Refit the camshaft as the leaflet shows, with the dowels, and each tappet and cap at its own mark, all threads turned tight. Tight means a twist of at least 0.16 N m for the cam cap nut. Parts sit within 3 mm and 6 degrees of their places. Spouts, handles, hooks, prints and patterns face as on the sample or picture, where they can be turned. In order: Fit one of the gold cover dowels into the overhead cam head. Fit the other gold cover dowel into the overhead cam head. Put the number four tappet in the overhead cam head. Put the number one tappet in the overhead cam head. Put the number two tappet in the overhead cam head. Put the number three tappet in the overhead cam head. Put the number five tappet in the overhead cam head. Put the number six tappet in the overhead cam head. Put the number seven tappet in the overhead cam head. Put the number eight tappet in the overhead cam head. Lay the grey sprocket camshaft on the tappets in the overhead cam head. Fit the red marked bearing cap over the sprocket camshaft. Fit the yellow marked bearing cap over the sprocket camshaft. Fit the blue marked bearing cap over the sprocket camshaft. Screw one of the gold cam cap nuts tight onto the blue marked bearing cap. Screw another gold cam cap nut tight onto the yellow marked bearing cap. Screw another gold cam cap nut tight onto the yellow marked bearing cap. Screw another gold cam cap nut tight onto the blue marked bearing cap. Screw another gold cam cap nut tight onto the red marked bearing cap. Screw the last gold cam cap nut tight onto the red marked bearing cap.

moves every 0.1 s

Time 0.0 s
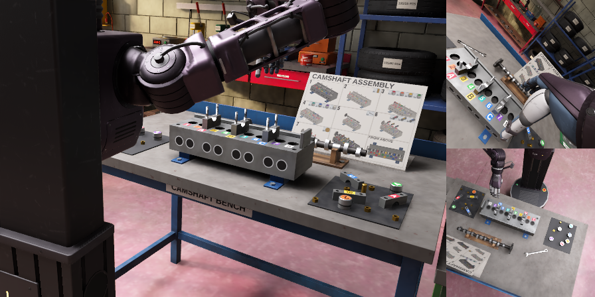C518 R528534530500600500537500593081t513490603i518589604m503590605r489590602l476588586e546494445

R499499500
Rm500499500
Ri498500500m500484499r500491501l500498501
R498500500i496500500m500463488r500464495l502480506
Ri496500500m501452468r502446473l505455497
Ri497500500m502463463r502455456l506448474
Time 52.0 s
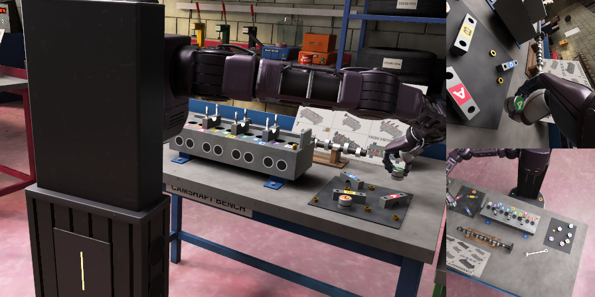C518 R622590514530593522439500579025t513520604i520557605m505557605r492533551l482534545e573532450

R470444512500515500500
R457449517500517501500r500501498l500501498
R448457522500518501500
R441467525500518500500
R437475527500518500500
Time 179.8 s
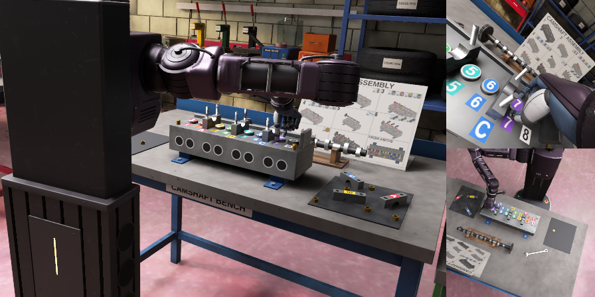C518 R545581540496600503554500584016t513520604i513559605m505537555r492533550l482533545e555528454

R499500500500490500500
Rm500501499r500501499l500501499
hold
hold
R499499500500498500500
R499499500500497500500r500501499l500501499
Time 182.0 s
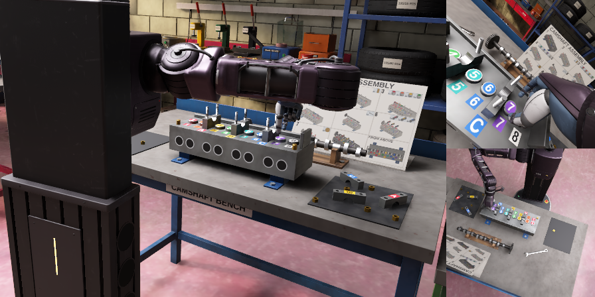C518 R545574540495600502544500590024t512514604i513564605m505537560r492534552l482533547e554529452

R498479500m500499503l501499502
R498484501r500500502
R499491501m500500501l500500501
Rr500500502l500500501
Rl500500501
hold
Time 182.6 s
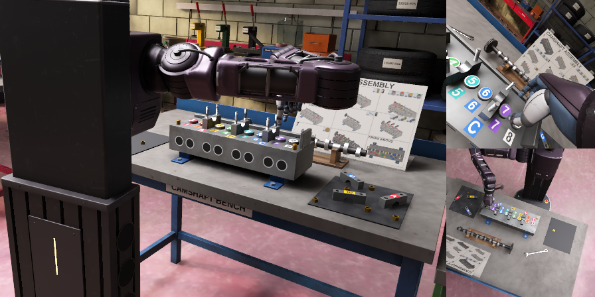C518 R545568540495600502544500590023t512514604i513565605m505536562r492533555l482532549e554528452

R499499500t500497500i500503500l500500501
R499493500
R498484501t500497500
R494475503
R488469507
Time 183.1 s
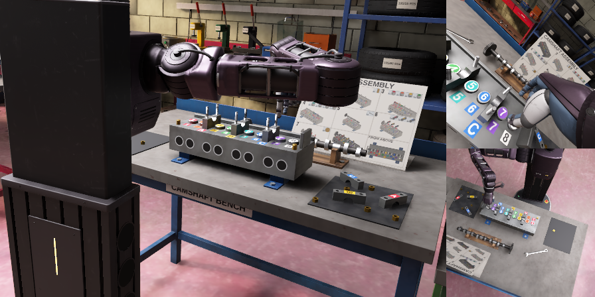C518 R544562540495600503544500590028t512511604i513567605m505537562r492533556l482532550e554527453

R474473516500501500500
R459482524500503500500
R449496530500504500500
R447506532500505500500
R446512532500505500500e489465568
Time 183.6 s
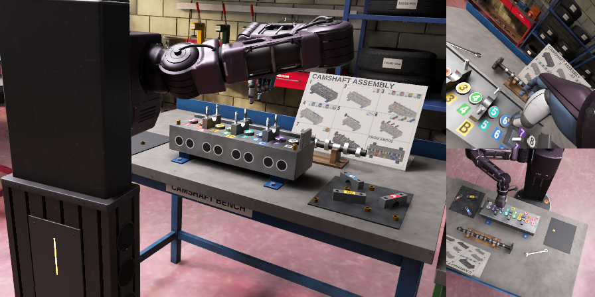C518 R523557553496600502549500587028t512511604i513567605m505537562r492533556l482532550e555511473

R446516531500506500500e483471572
R450521529500506501500e477478570
R455526526501505501500e472483565
R466530519501504501500e473489552
R478530512500503500500
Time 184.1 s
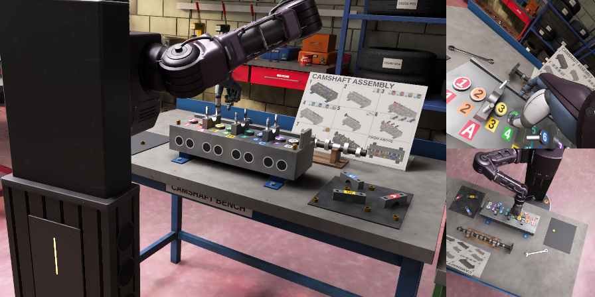C518 R502570566496600503556500583028t512511604i513567605m505537562r492533556l482532550e544500506

R490526505500502500500
R497519501
R499510499
hold
hold
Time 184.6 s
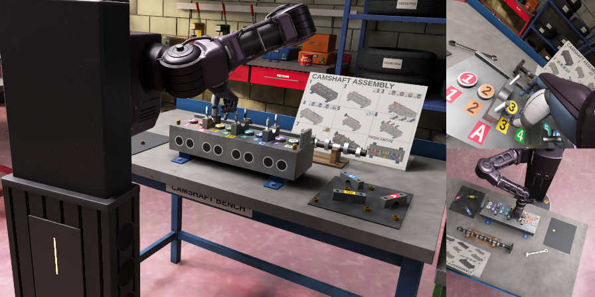C518 R501576566496600503557500582028t512511604i513567605m505537562r492533556l482532550e542503513

hold
R499500500
R500501500t500504500i500497500
R500504499t501508499i501492499m500500499r500500499l500501499
R499507499500501500500t500503500i500498500m500501500r500501500l500501500
R499509499m500500501
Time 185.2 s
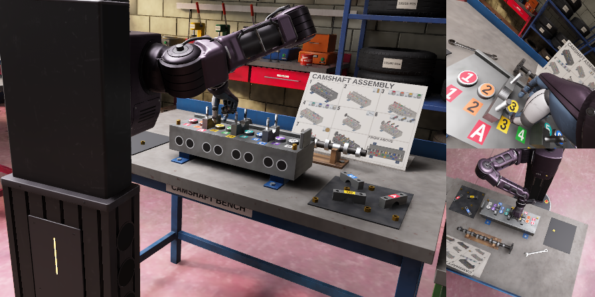C518 R501578566496600503557500582020t513517604i513562605m505537562r492534555l482533549e542505513

R499509500m500500501
R499508500t500498500
R499505500r500499500
Rt500499500
hold
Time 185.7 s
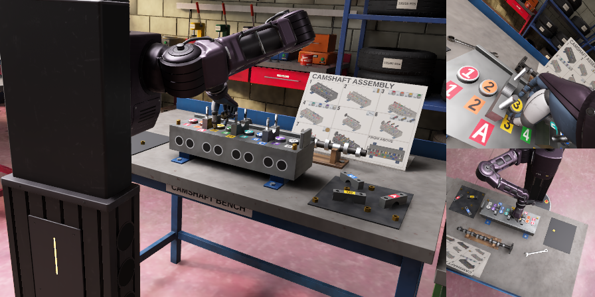C518 R501581566496600503558500582024t513514604i513565605m505537563r492533556l482533550e542507515

hold
Rt500505500i500495500
hold
Ri500495500
Rt500504500i500494500
Rt500501500i500494500
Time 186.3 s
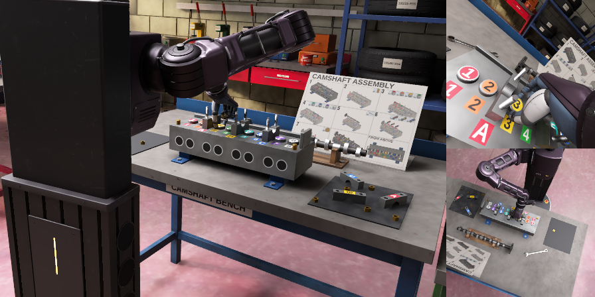C518 R501581566496600503558500582017t513518604i513560606m505537563r492533556l482533550e542507515

Rt500503500i500496499m500500499
Rt501508499i501492498m500500498r500501498l500500499
Rt501512498i501489497m500500497r500500497l501500498
Rt501512497
Rt501514497i502487497m500500497r500500498l501500498
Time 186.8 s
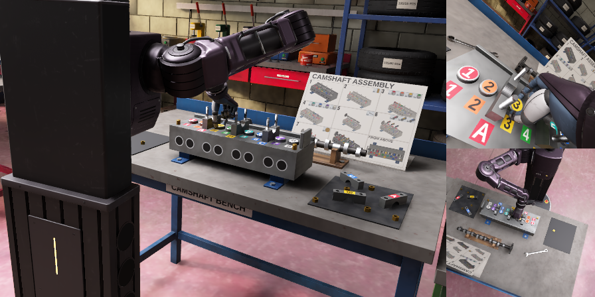C518 R501581566496600503558500582016t513519604i512558605m505537560r492533553l483533548e542507515

Rr500500498l500500498
Ri502487497m500500497r500500498
Rr500500498l500500498
R499500500500499500500
R499500500500497500500t500512497m500500498r500500498l500501498
R499500500500495500500
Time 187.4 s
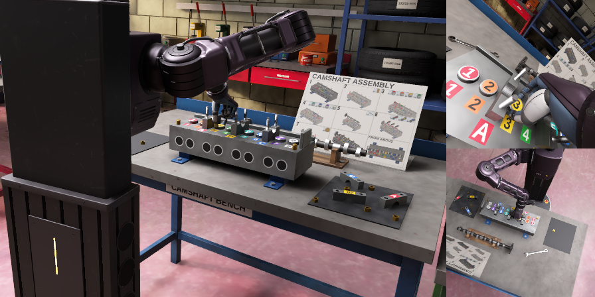C518 R501581566496600503556500583016t513519604i513558606m505537556r492534550l482534545e542507514

R499500499500494500500e502498495
R499500499500493500500m500500498r500501498l500501498
R499500499500493500500
R499500500500494500500
Rm500501499r499501499
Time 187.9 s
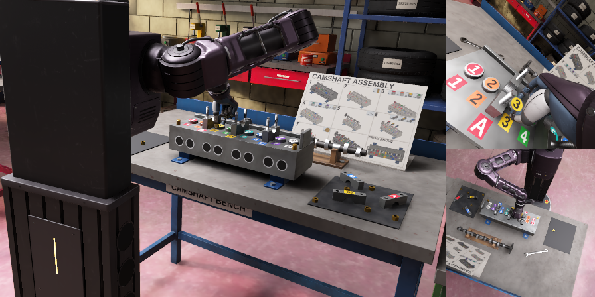C518 R501581566495600502547500588016t513519604i513558606m505537554r492534547l482535543e544507512

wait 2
Rt500506499i500493499
Rt501500500i500500501m500499500r501500500
Rt500498500i500502500
R499499500t500496500i501504500
R499498500t500495500i501504499
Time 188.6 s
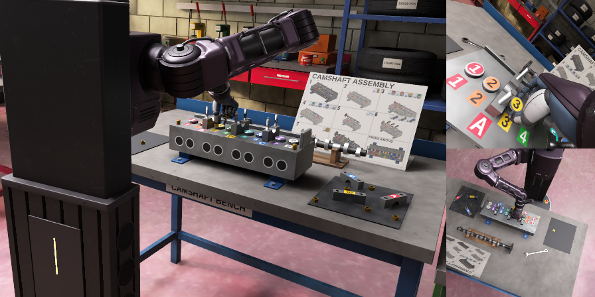C518 R501581566495600502546501589020t513516604i513562606m505537553r492535547l482535543e544507511

R498496500t500497500
R498491500i500503500m500500504r499499501l500499503
R499486500m500499506r499499505
R499481499i499501500m500499506l500498505
R499478499m500500505l500499502
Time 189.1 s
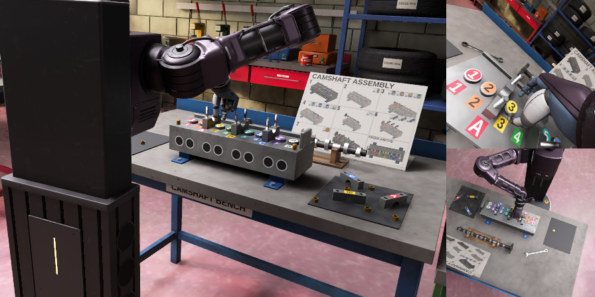C518 R501575566495600502546500589024t513514604i513565606m505536559r492534551l482533547e544504510

R499478500m500501504r500500504l500500501e499484491
R499481500r500500504l500500501
R498488500r500500503
R498495500
R499499500500499500500l501500501
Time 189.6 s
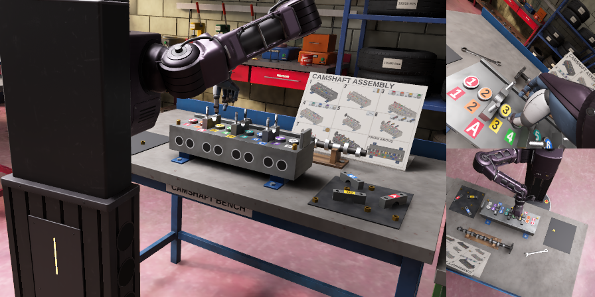C518 R501569566495600502546500589024t513514604i513565605m505537562r492534555l481533548e543499507

Rl501500501
Rl500500501
Rl500500501
Rt500499500i500501500m500500501l500500501
Rt500494501i501507501m499500510
Rt500486501i504516501m499508527
Rt500480500i505518500m499532540
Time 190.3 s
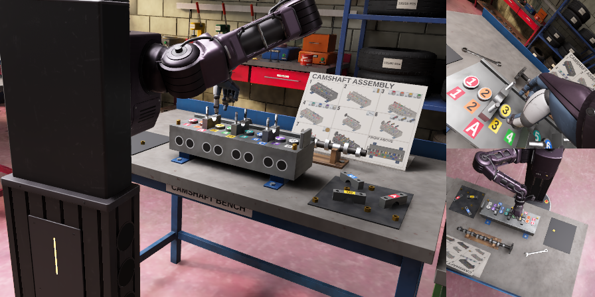C518 R501569566495600502545500589033t513508605i514572607m504536573r492534555l482533550e543499507

Rt500481498i504516498m500551532
Ri504510498m501541516
Rm501527502
hold
hold
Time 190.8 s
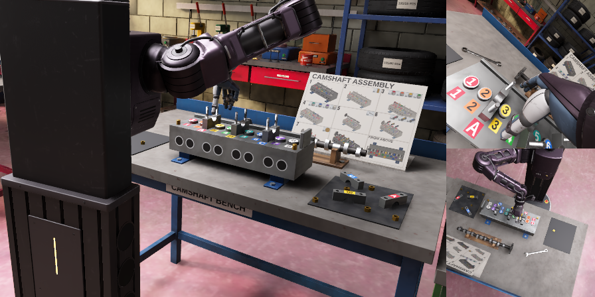C518 R501569566495600502545500589081t512490603i519588605m505588605r492534555l482533550e543499507

R500492499t500511501i501488500m500488500
R502484497
R512479492500501500500t500515501i500489500m500488500
R523478485500502500500t500512500i500490500m500488500
R536480478t500510500i500494500m500495500e518504450
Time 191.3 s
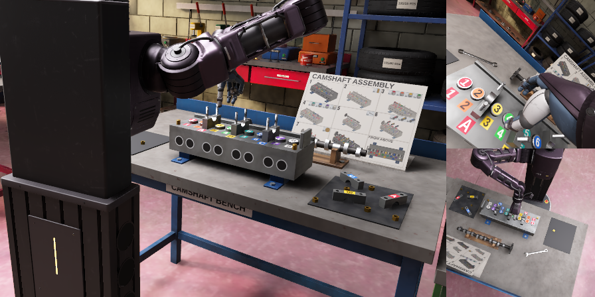C518 R506562563495600502547500589057t513505605i520574605m505574605r492534555l482533550e546497498

R546483473500502499500m500495500e521513439
R551487469500502499500t500502500m500499500e520524433
R553490467500503500500t500506500i500498500m500496500r500500499e516534433
R554491467500503500500t500501500i500499500m500499500r501500500e512544436
R552495468t500506500i500496500m500497500r500500499e506550445
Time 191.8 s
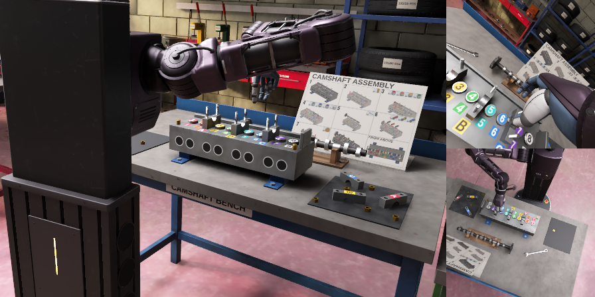C518 R531555548495600503550500587043t513513605i520568605m505568605r492534555l482533550e554510467

R544511474499502499500t500498500i500499500m500499500r500500501e502549458
R532528481
R517538491
R506538497
R499531500
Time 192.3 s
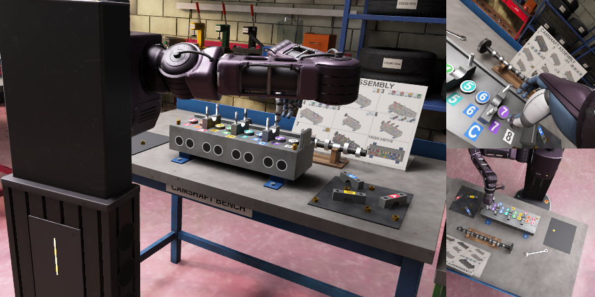C518 R545568540495600503551500586043t513511605i520567605m505567605r492534556l482533550e554527453

R499521500
R499511500
R499504500
hold
hold
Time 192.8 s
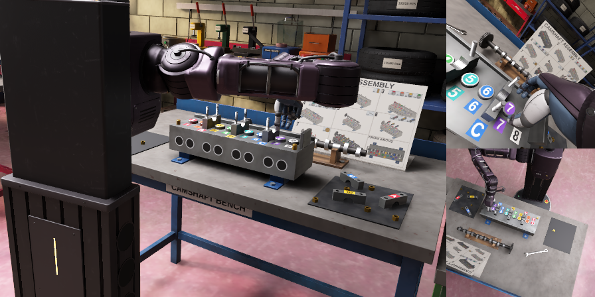C518 R545573540495600503551500586044t513511605i520567605m505567605r492534556l482533550e554528453

R499504501t500501500i500499500m500499500
R499508501
R499510501
R499509501
R499509501
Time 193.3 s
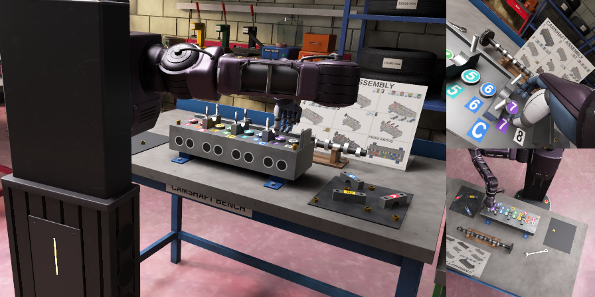C518 R545577540495600502551500586042t513512605i520566605m505567605r492534556l482533550e554528454

R499509500
R499509500
R499507500
hold
hold
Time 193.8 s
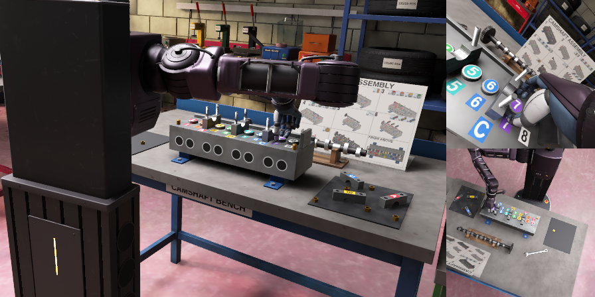C518 R545581540495600503551500586042t513512605i520566605m505566605r492534556l482533550e555528454

hold
Rt500505500i500495500m500495500
R499500500
Ri500495500m500495500
Rt500504500i500495500m500495500
Rt500504500i500495500m500495500
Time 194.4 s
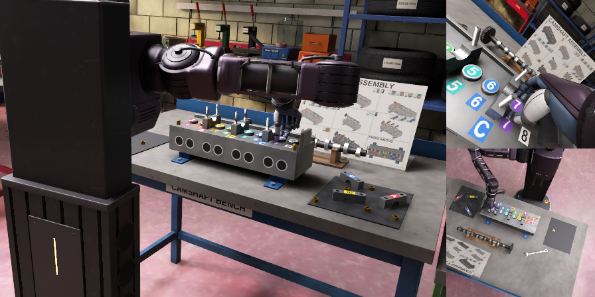C518 R545581540495600503551500586031t513517605i520561605m505561605r492534556l482533550e555528454

Rt500504500i500495500m500495500
Rt500500499i500495500m500499500
Rt500504499i500498499m500498499
Rt501513497i499495499m500494498r500500498l500500499
Rt502521495i498492498m500490497l501500498
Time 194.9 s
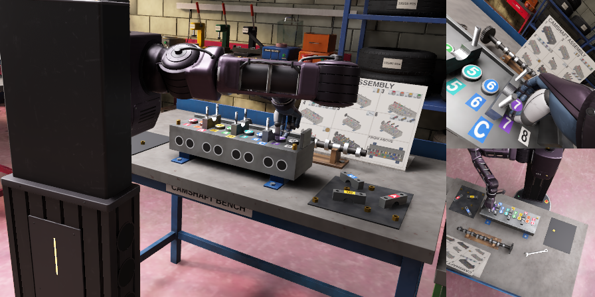C518 R545581540495600503551500586025t513520604i520556605m505558605r492534555l482533549e555528454

Rt501516496i499494498m500493497r500500497
Rt500506499i500497499m500496499l501500498
Ri500500499m500497499r500500498l500500498
Rt500504499i500499500r500500498
Rt500505499m500496499
Rt500507498i500498500r500501498l500501499
R499502500500501500500t500508498m500495498
R499501500500503500500t500509498i499497499m500494498
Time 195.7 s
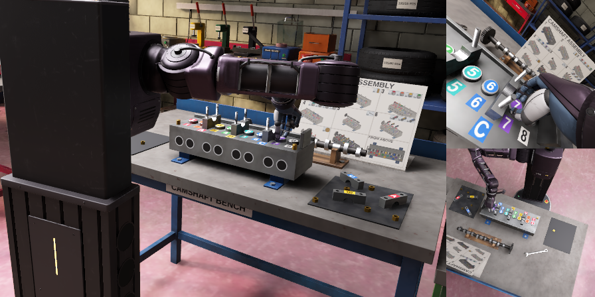C518 R545580540495600503552500586018t513524603i520554604m505557605r492534550l482534546e555528454

R499501501500504500500t500510497r500501499l500500499
Rt501511497i499496499
Rt501512496i499495499m500493497r500501499
R499502500t502514496m500492497r500501499
R499503500
R499504500t502516495i499494498m499491497r499500498l500501499
R499503500
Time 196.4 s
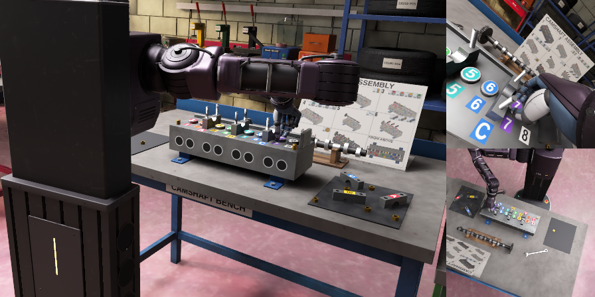C518 R545580540496600503555500584018t512525603i519553605m505557605r492536548l482534544e555528455

R499501500
R500499500
R500497500
Rt502513496i500495498m500492497r500501499l500500499
Rt501510497i500496499m501494498
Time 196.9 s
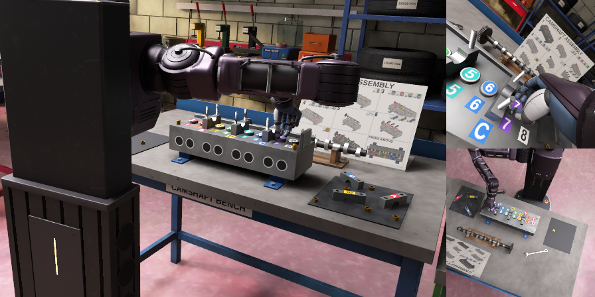C518 R545579540495600503555500584018t513525604i519553604m505556605r491536547l481535543e555528454

hold
hold
Rt501508497i499498499m500495497r500500501
Rt500500499i500504500m500501499l501500501
Rt500491501i500511501m500508500r500499504l501499504
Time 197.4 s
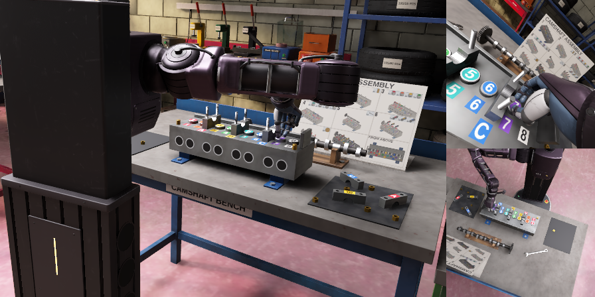C518 R545579540495600503555500584014t514528602i519554604m505555604r491536548l482535543e555528454

Rt499483502i501514501m500513501r500498505l501498504
R499498501m500509501
R499496501r500500502
R499491500r500500502l500500501
R499486500l500500501
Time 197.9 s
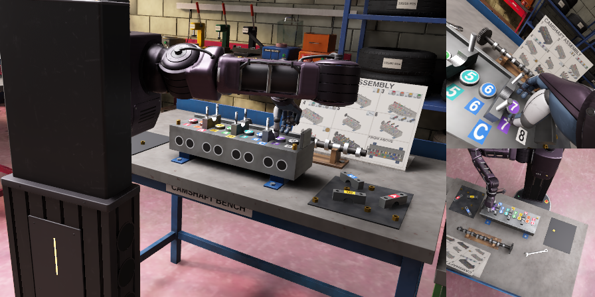C518 R545577540496600503555500584042t513512604i520567605m506566605r491535553l482533547e555528454

R499481500l500500501
R498478501r500500502l500500501
R498479500l500500501
R499481500l501500501
R499488500r500499501l501500501
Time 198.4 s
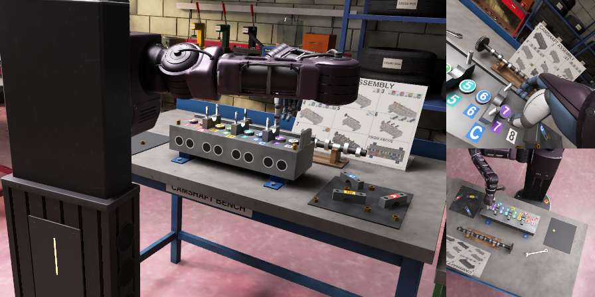C518 R545567540496600503555500584042t513512604i520567605m506566605r491534555l482533549e554527454

Rl501500501
Rl500500501
hold
hold
R499492501
R500485503
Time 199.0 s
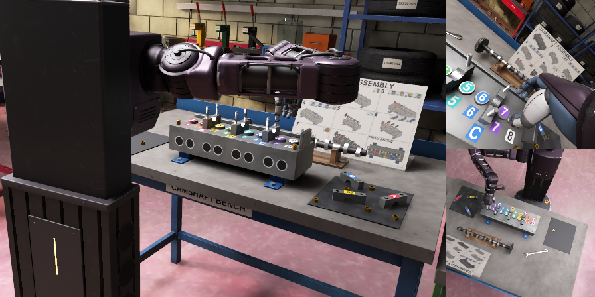C518 R545565540496600503555500584042t513512604i520567605m506566605r491534556l482533550e555526454

R503481513499500499500
R508483525e504483524
R512493540499499498500
R516505550499499498500
R519514556499499497500
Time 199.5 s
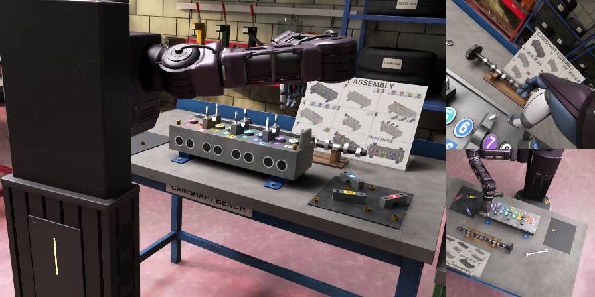C518 R551562557498600501554501584042t513512604i520567605m506566605r491534556l482533550e556518468

R519520557499499497500
R519524557499499497500
R518527555499499497500e491499556
R517529551e488503554
R515531546500500497500e487511548
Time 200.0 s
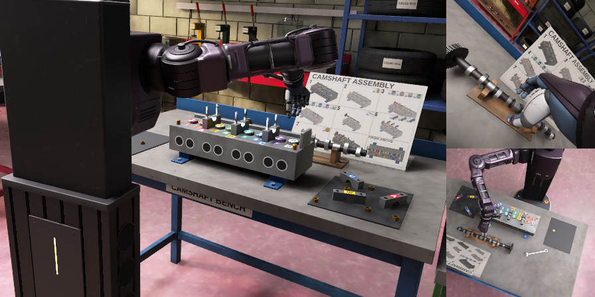C518 R560574583501600498553501585042t513512604i520567605m506566605r491534556l482533550e553515495

R512532536500500497500e488517538
R508531524e490516529
R505526512
R502519504
R500510500
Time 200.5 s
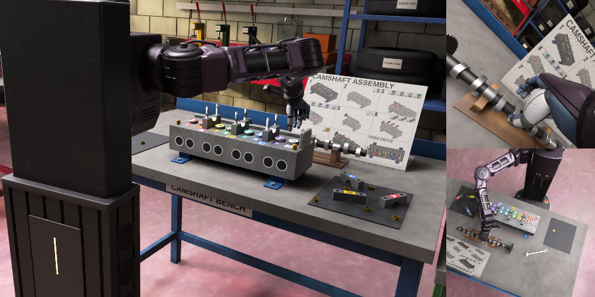C518 R564587592503600498552501585042t513512604i520567605m506566605r491534556l482533550e549522509

R499504499500500499500
hold
hold
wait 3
R499498498
hold
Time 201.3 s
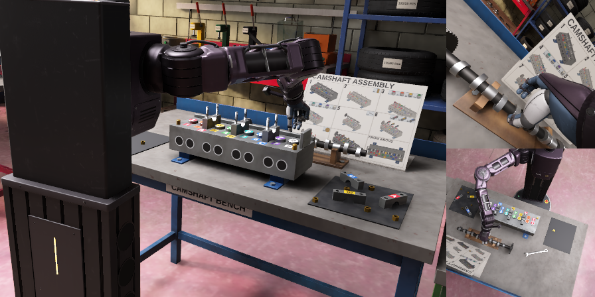C518 R564588592504600498552500585042t513512604i520567605m506566605r491534556l482533550e549522509

R499499499
hold
hold
R498510500t500505500i500495500m500495500
R498520500
R499524500500499500500t500505500i500495500
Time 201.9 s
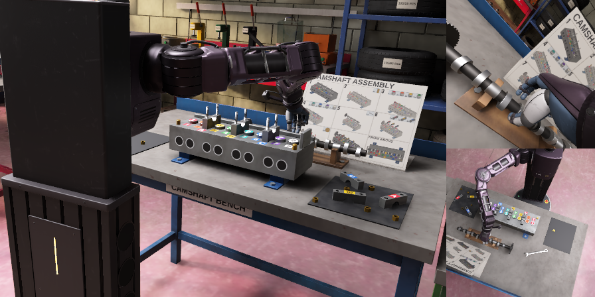C518 R564593592503600498552500585034t513515604i520563605m505562605r491534556l482533550e549524510

R499521500t500503500i500499500
R499515499t501510499i499496500m500495499r500500498l500500499
R498509499t500503500i500498500m500498500r500500499l501500500
R499503500t501510498i499494499m500495498r500501498l500500499
Rt499496500i500501500m500503500r500500501l500500501
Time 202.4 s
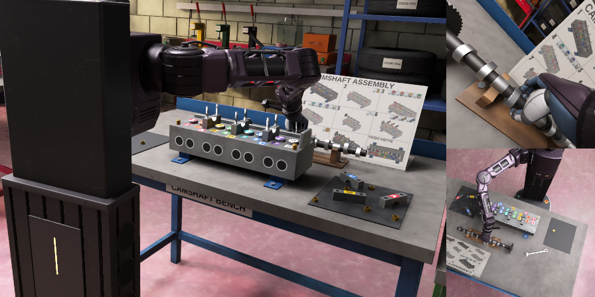C518 R564599592504600498552500586021t513524603i520558605m505557604r492534554l482533549e548528511

Rt499495501
hold
Rm500501501
Rt500505500i500496500m500496500
Rm500496500
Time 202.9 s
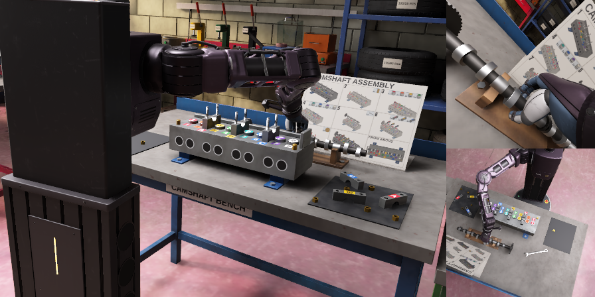C518 R564599592503600498552500586027t512520605i520559605m505559605r492534556l482533550e548528511

Rt500506500i500496500m500495500
Rt500505500i500496500m500496500
Rt500504500i500496500m500496500
Rt500504500i500496500m500495500
Rt500504500i500496500m500496500
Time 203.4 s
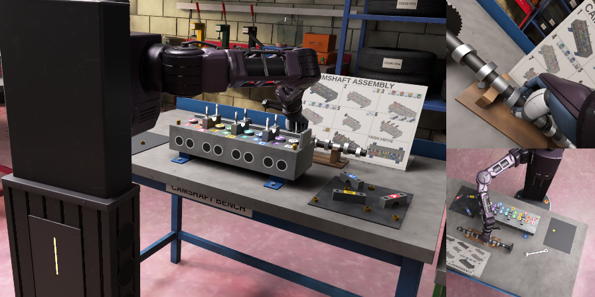C518 R564599592503600498552500586014t513526605i520553605m506553605r492534556l482533550e548528511

Rt500505500m500498500
Rt500505498i500498499m500498499
Rt501514495i499494498m499494497r500500498l501500498
Rt503523490i498489496m499489495
Rt503523490i498488496m499489495r500500497
Rm500489495l501500498
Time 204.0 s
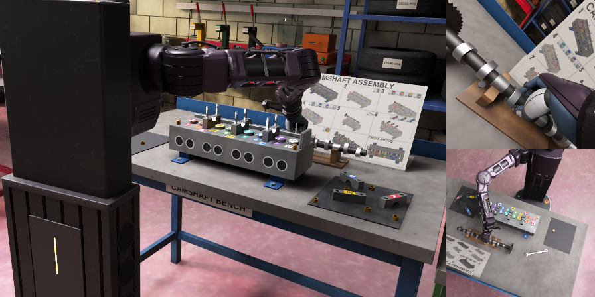C518 R564599592503600497552501586007t513531603i519550605m505550604r492533554l482533549e548529511

Ri499489496r500500498
Rt502520491r500500498l501500498
Rr500500498l500500498
hold
Rr500500498l500500498
R498493500
R498491500
